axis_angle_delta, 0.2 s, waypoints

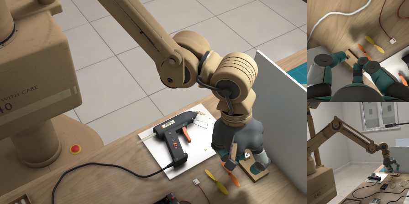R 658 364 820, 26 7 -96, -94 -20 -27, 21, tips 0 -41 120, 9 5 119, -10 6 119. Camera 893 -1 1473, -55 34 -76, 52 85 0

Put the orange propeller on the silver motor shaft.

position: 0.0 0.1 0.2; rotation: 0.07 -0.13 0.99 0.3; gripper: 2.0; index: -0.1 0.0 -0.1; middle: 0.1 0.0 0.0
